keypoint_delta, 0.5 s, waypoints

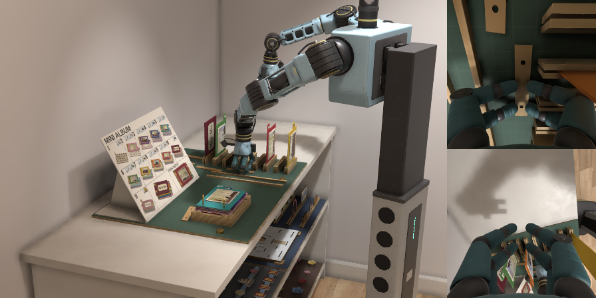R 180 600 2512, -8 100 6, 78 10 -62, 13, tips 19 -14 131, 19 14 131, -19 15 131, -19 -14 132. L 73 847 2237, 0 100 0, 36 0 93, 10, tips 19 14 109, 19 -12 109, -19 -13 108, -19 13 109. Base. Camera 1669, 0 32 95, 100 0 0

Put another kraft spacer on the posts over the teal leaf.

R500500500497499502504500497t500500500i500500500m500500500r500500500 L489472481502500496506501516t500497499i500504498m500504498r500495498 B500500500
